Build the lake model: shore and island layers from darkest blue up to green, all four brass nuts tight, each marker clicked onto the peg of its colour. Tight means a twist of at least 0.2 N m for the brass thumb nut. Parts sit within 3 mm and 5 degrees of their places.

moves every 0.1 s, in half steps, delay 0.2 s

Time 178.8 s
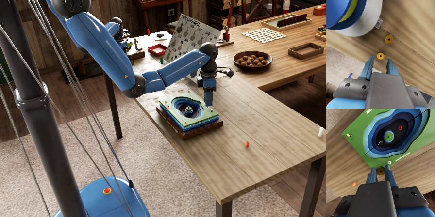C533 R534682531499600500495500600025e462635501 L421696693500600500574500432039e393636618

hold
hold
hold
hold
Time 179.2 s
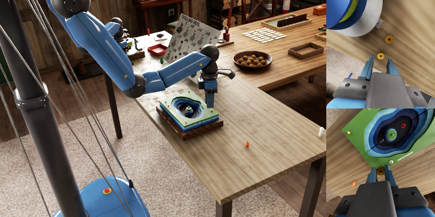C533 R534683531500600500495500600025e461636501 L420696693500600500574500432039e393636618

R507508500
R513516499
R512516501
R507514500501498498500
R503514499
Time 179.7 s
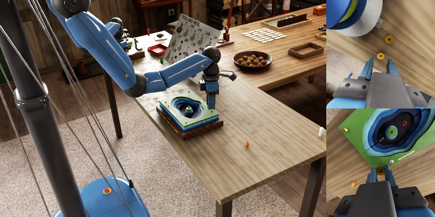C533 R536686531499600500495500600025e463635501 L420696693500600500574500432039e393636618

R500512500
R500510500
R500508500
R500506500
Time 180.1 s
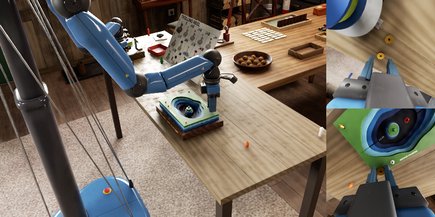C533 R537689531500600500494500600025e463635501 L420696693500600500574500432039e393636618

R500506500
hold
R500502500
hold
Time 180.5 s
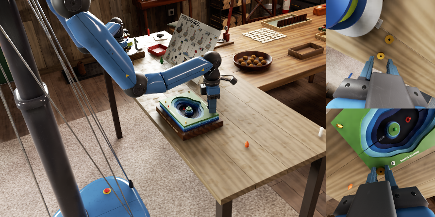C533 R537690531500600500494500600025e463635501 L420696693500600500574500432039e393636618

hold
L500514500
L501530498
L501538498
L502538501
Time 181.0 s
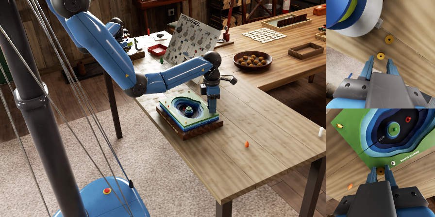C533 R537690531500600500494500600025e463635501 L420699693500600500574500432039e393636618

L502530501
L500518500
L500508500
hold
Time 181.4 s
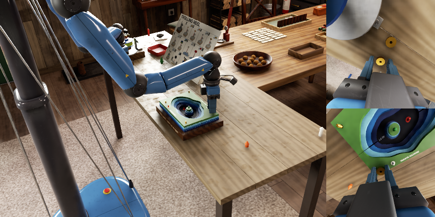C533 R537690531500600500494500600025e463635501 L421706693500600500574500432039e393636619

hold
L501498498500500500461
hold
L500500500
hold
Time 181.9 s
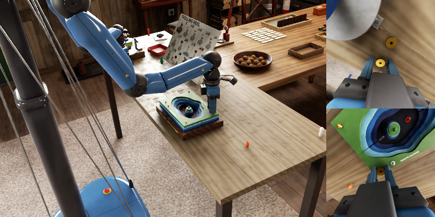C533 R537690531500600500494500600025e463635501 L421707693500600500574500432039e393636619

hold
hold
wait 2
L502486497
L505472489500498500500
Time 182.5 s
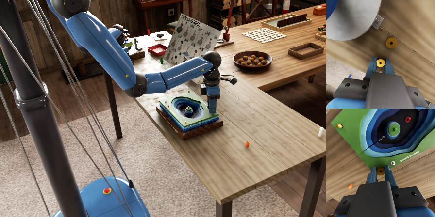C533 R537690531500600500494500600025e463635501 L421707693500600500574500432023e393636619

L516470467500488500500
L528474442500478500500
L536480420500472500500
L541484409500468500500
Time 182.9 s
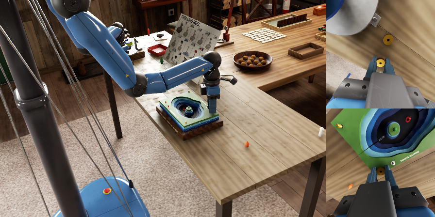C533 R537690531500600500494500600025e463635501 L423701688500600500578500437023e393638612

L543484406500466500500
L545484407498466499500
L545486407498466499500
L544486409498466499500
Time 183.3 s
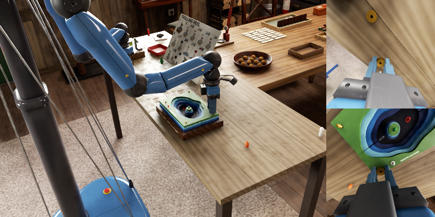C533 R537690531500600500494500600025e463635501 L432697668500600501591501458023e390642598

L542486408498466499500
L543486406498466499500
L545486407498466499500
L545486407498466499500
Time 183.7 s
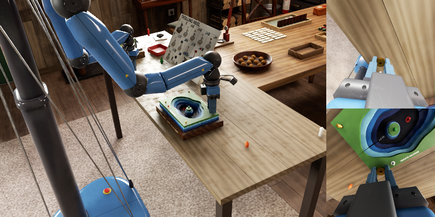C533 R537690531500600500494500600025e463635501 L442694648500600501599500483023e386643589

L545486407498466499500
L545486407498466499500
L545486407497466501500
L545484407497466501500
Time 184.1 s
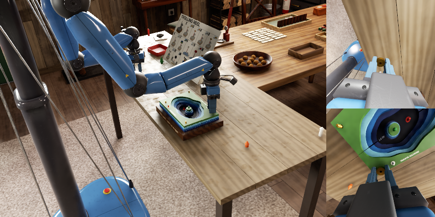C533 R537690531500600500494500600025e463635501 L452691627500600501600500509023e384643586

L546484405498466499500
L546486405498466499500
L545486407498466499500
L547486408498468499500
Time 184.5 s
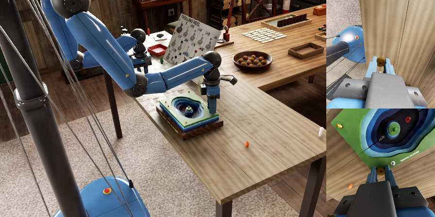C533 R537690531500600500494500600025e463635501 L461688606500600501594500535023e386643585

L547486408498468499500
L546484405498466499500
L546484405499466502500
L546484405499466502500
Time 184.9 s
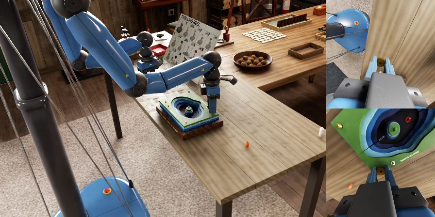C533 R537690531500600500494500600025e463635501 L471684586501600501582499557023e394643584

L547486408498466499500
L543490413498468499500
L532498432498476499500
L521504456498484499500
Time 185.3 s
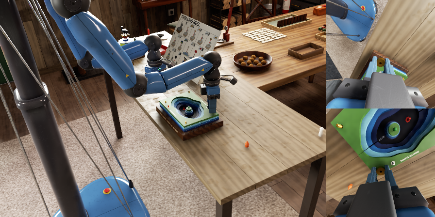C533 R537690531500600500494500600025e463635501 L481681565500600501565500576023e406640579

L512508479
L505506493
L500504500500500500500
hold
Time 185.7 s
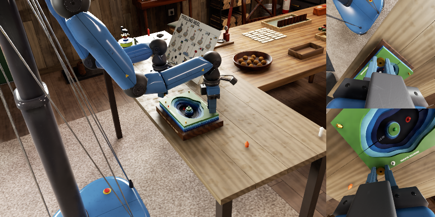C533 R537690531500600500494500600025e463635501 L485682557500600500557500582023e409639577

hold
hold
hold
L507508497
L513516495
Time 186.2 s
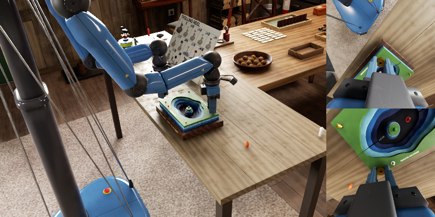C533 R537690531500600500494500600025e463635501 L485683557500600500557500583023e409639577

L512518494
L508516496
L504514498
L503512499
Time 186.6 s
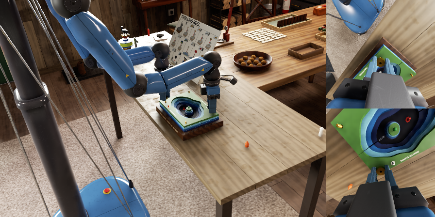C533 R537690531500600500494500600025e463635501 L487687556500600500557500583023e410638576

L500512500
L500510500
L500508500
L500506500
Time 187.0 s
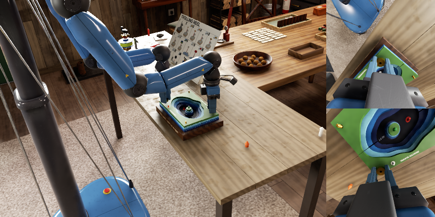C533 R537690531500600500494500600025e463635501 L487689556500600500557500582023e410638576

hold
hold
R500502500500546500500 L502502501500544500500
R500502500500592500500 L502502501500590500500
R500502500500606500500 L502502501500606500500
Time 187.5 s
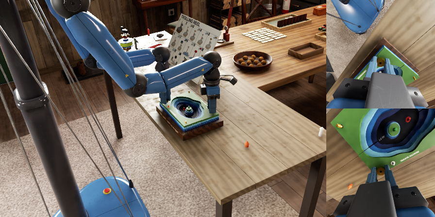C533 R537690531500600500508500600025e463635501 L487690556500600500567500574023e410638576

R500502500500608500500 L502502501500608500500
R500502500500608500500 L502502501500608500500
R500502500502606501500 L502502501500608500500
R500502500502606501500 L502502501500608500500
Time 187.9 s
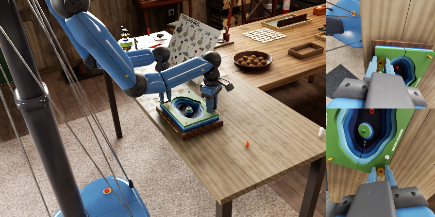C533 R537690531501600500572500570025e463635501 L487690556500600500599500513023e410638576

R500502500500608500500 L502502501500608500500
R500502500499608502500 L502504501500608500500
R500502500500606500500 L502504501500608500500
R500502500500606500500 L502504501500608500500
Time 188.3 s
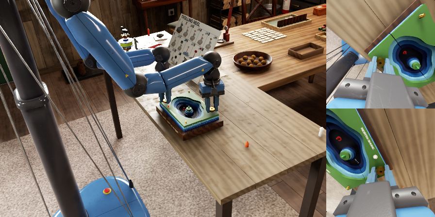C533 R537690531500600500599500485025e463635501 L487690556500600500570500429023e410638576

R500502500502608501500 L502504501500608500500
R500502500502608501500 L502504501500608500500
R500502500501606503500 L502504501501608498500
R500502500499606502500 L502504501501608498500
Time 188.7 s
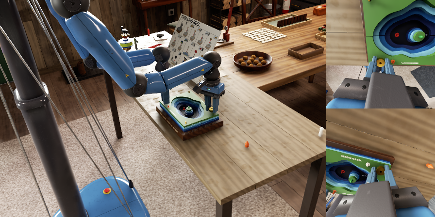C533 R537690531501600500564500423025e463635501 L487690556500600500506500400023e410638576

R500502500500608500500 L502504501500608500500
R500502500500608500500 L502504501500608500500
R500502500500608500500 L503504499500608500500
R500502500500606500500 L503504499500608500500
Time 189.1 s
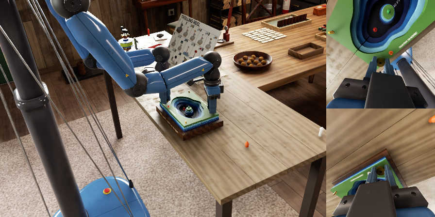C533 R537690531500600500488500401025e463635501 L487690556500600500431500427023e410638576

R500502500502606501500 L502504501501608498500
R500502500502608501500 L502504501501608498500
R500502500500608500500 L500504500500608500500
R500502500500606500500 L500504500500608500500
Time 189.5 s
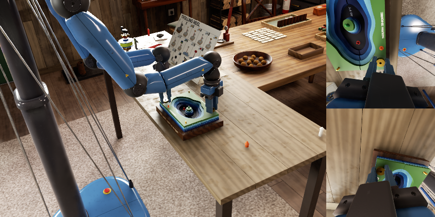C533 R537690531500600500419500441024e463635501 L487690556500600500400500501023e410638576

R500502500500606500500 L500504500501608498500
R500502500500608500500 L500504500501608498500
R500502500500608500500 L500504500500608500500
R500502500500608500500 L500504500500608500500
